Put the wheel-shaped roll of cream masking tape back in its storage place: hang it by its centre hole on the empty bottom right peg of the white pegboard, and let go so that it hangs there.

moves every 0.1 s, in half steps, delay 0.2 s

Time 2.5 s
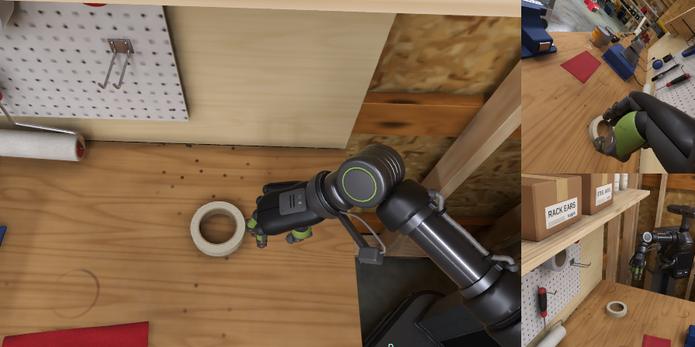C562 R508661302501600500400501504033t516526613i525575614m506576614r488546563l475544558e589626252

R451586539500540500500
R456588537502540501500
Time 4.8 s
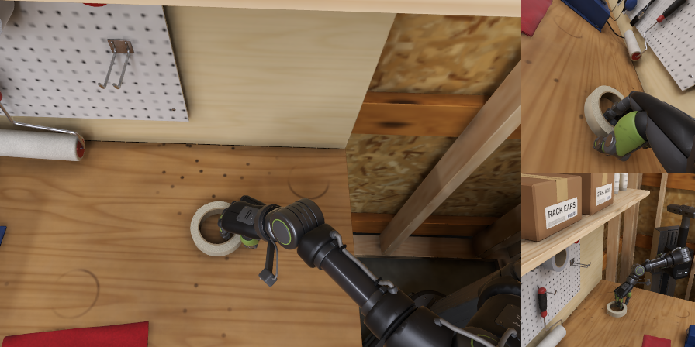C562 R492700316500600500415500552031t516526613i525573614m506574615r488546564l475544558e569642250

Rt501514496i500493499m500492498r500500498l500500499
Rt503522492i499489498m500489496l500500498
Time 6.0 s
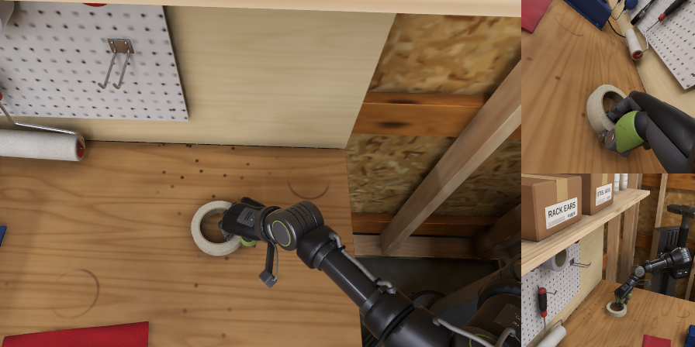C562 R492702316500600500415500552011t516538612i525564613m506565614r488546558l474544553e569643250

R487444499532498502500r500501498l500501499e505530467
R479436501539498503500t505527486i499487496m499485493
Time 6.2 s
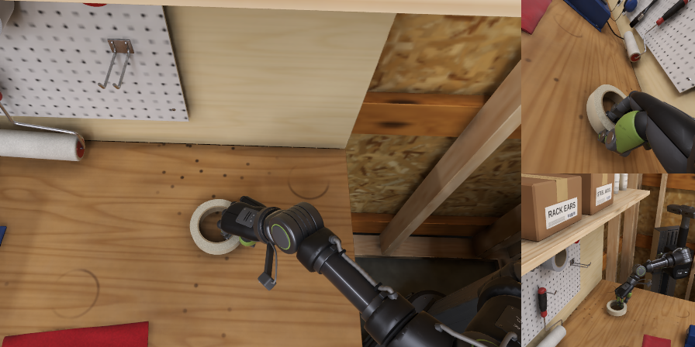C562 R492700316500600503415498552011t516538612i525564613m506565614r488546557l474544552e570643249

R473436505541498502500t505529485i499486496m499484493
R470440508541498502500r500501499l500501500
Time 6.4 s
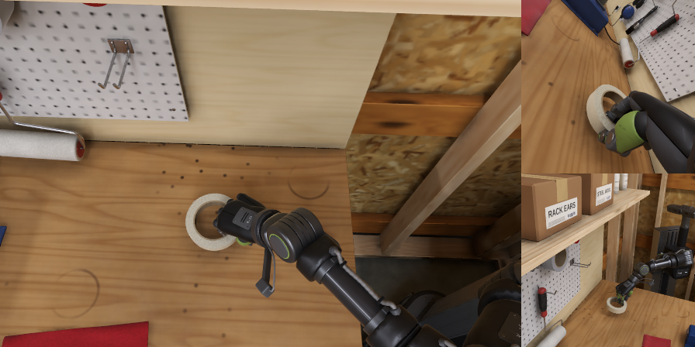C562 R490693316499598517414490550011t516538612i525564613m506565614r488547556l474544551e570646246

R468440512541498502500i498486496
R467440513541498502500
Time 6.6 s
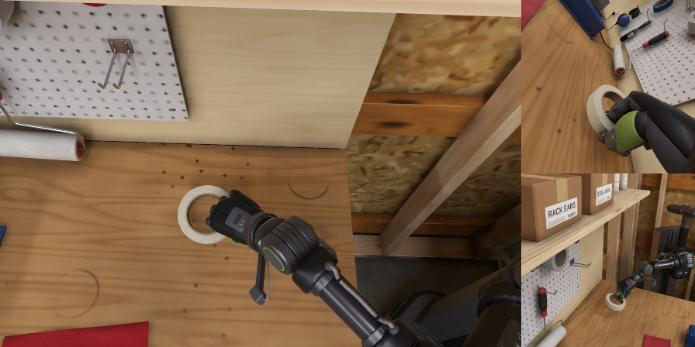C562 R487687317499595531414483548011t516538612i525564613m505565614r488547555l474545551e570649243

R466442515539498501500
R464444516539498501500
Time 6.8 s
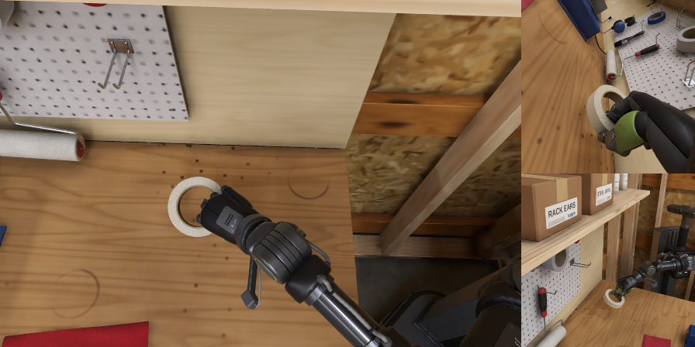C562 R483681319498589545414476544011t516538612i525565613m505565614r488548555l474546551e569653242

R465444519541498502500
R464442521541498502500
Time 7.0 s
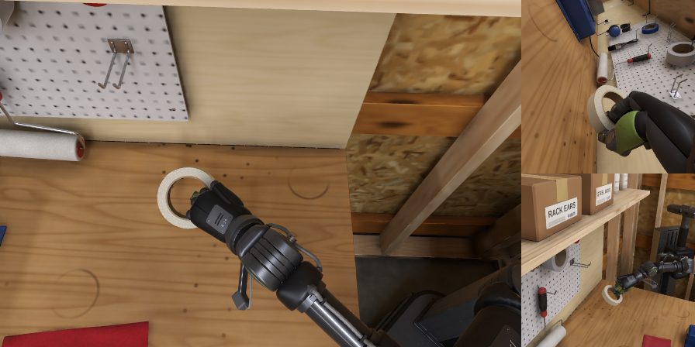C562 R480675320498582556413470540011t516538612i524565613m505565614r488548555l474546551e567656242

R464442521541498502500e471536524
R466442521541498502500e472538527
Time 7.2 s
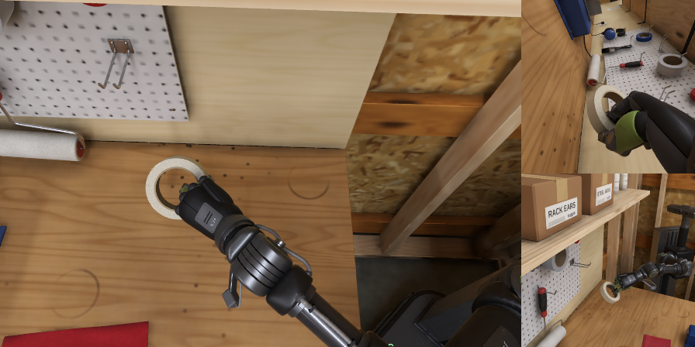C562 R476669323497573568413465535011t516538612i524565613m505565614r488548555l474546551e565659243

R465444523540498503500e472536531
R467442524540496503500e472532536
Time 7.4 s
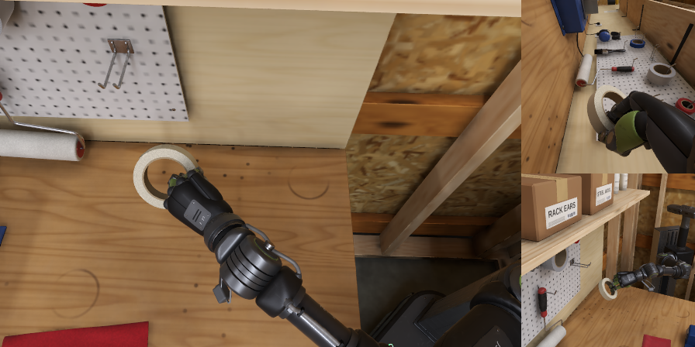C562 R473665325497566575413461531011t516538612i524565613m505565614r488548555l474546551e562663246

R466442526539496501500e473526543
R468440527539498501500e475522548
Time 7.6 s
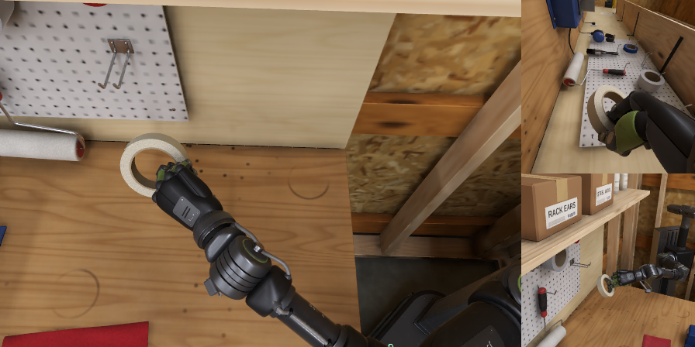C562 R468657328496552586413456522011t516538612i524564613m505565614r488548555l474546551e559666249

R469438528541498502500
R474438528541498502500
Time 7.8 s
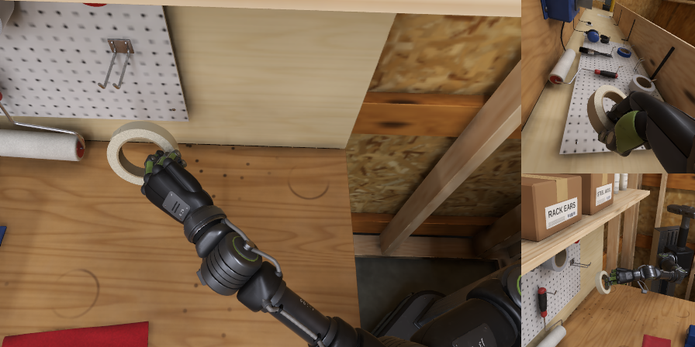C562 R464651331495539592413453515011t516538612i524564613m505565614r488548555l474546551e556669253

R477434529540496503500
R483438527537496502500
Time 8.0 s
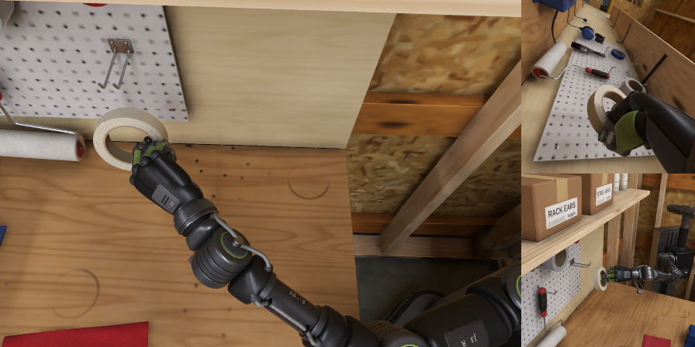C562 R461645334494526596413451508011t516538612i524564613m505565614r488548555l474546551e554671258

R490448522530498501500
R498464514522498501500
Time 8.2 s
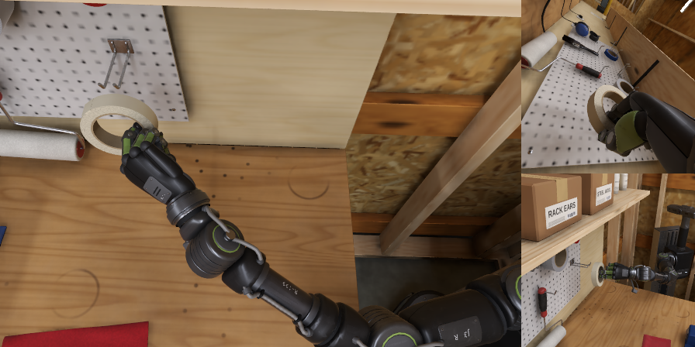C562 R458640336494515599413451502011t516538612i524564613m505565614r488548555l474546551e552672263

hold
hold
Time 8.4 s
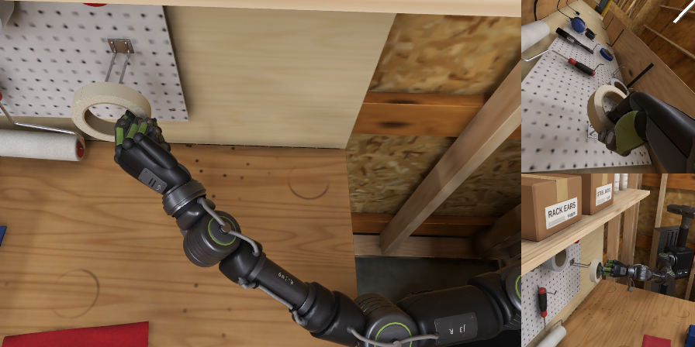C562 R457634338493504600413451496011t516538612i524564613m505565614r488548555l474546551e551672268

hold
hold
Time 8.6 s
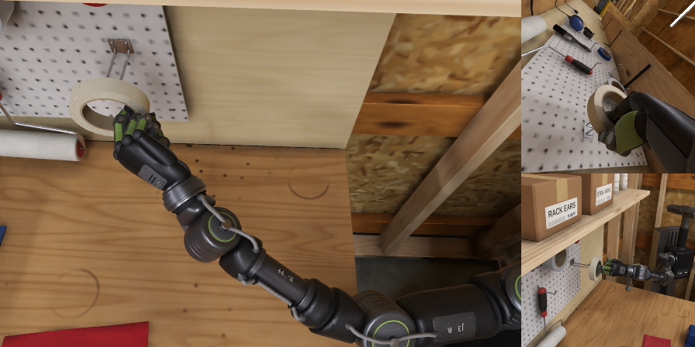C562 R457632339492500600413451493011t516538612i524564613m505565614r488548555l474546551e550672269

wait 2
R504496500
R506496501t505528485m501484492
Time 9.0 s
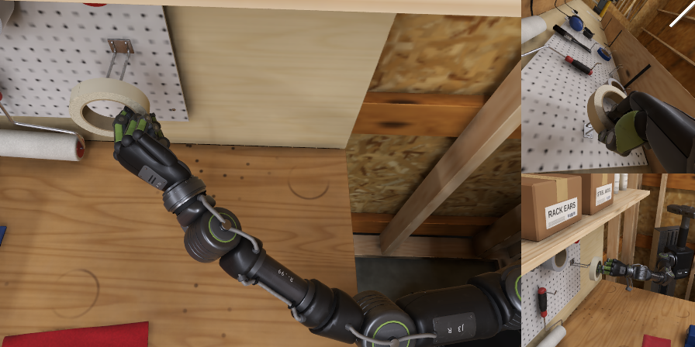C562 R457632339492500600413450493011t516538612i524564613m505565614r488548555l474546551e550673269

hold
hold
R504496500
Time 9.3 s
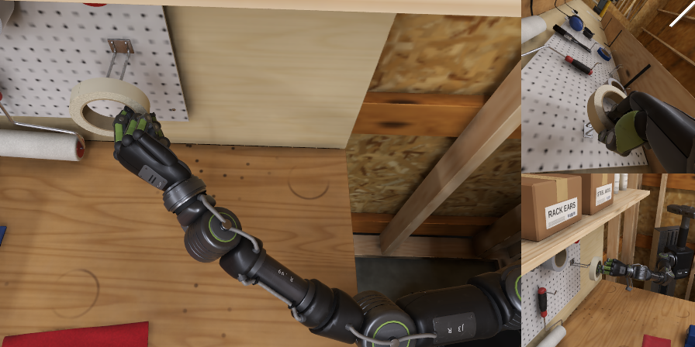C562 R457632339492500600413450493010t516538612i524564613m506565614r488548555l474546551e550673269

hold
hold
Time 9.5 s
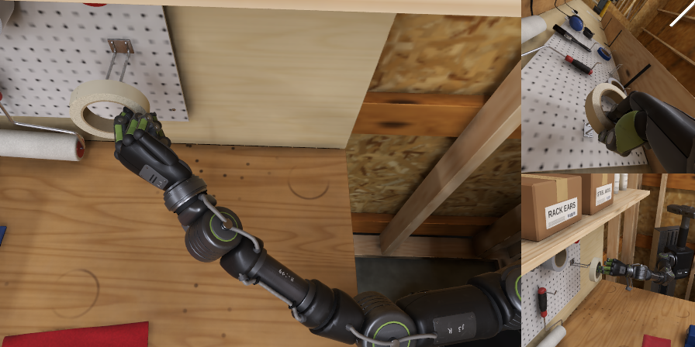C562 R457632339492500600413450493010t515538612i525563613m509565614r488548555l474546551e550673269

R509490504499502502500
R515484511
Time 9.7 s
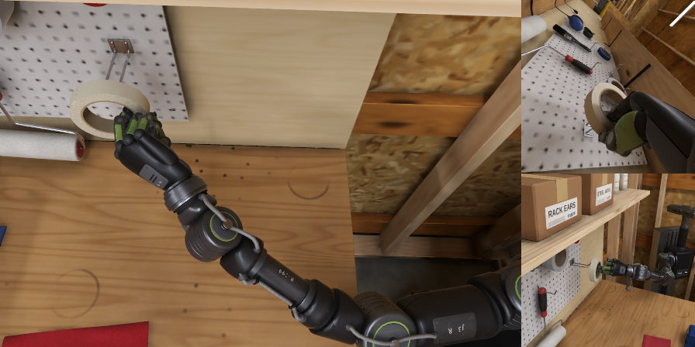C562 R457632339492500600413450493010t515538612i525563613m509566614r488548555l474546551e551673269

R515482525
R513486535t507528485m496482492
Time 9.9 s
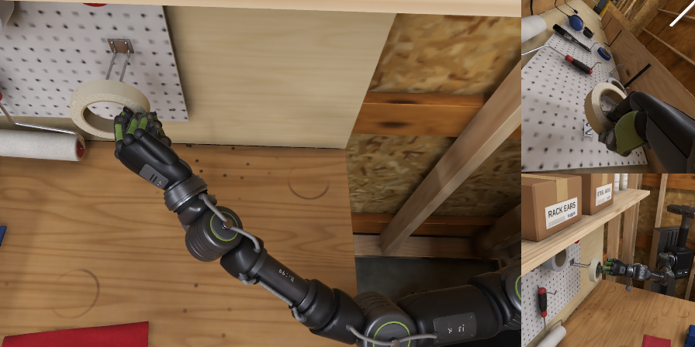C562 R457632340492500600413450493010t515538612i525563613m509566614r488548555l474546551e551672269

R510492544502502501500
R507496547
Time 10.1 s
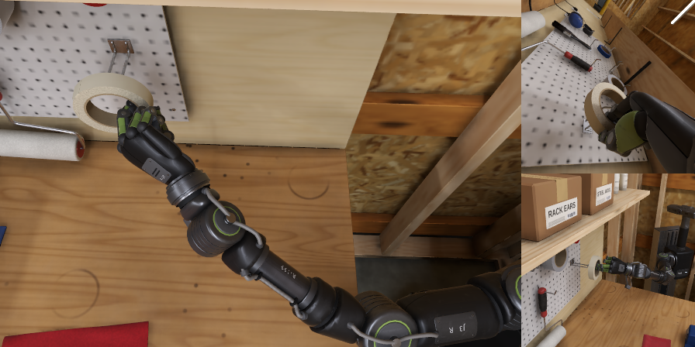C562 R459630342493500600414450494010t515538612i525563613m509566614r488548555l474546551e551671269

R504500544
R502504538
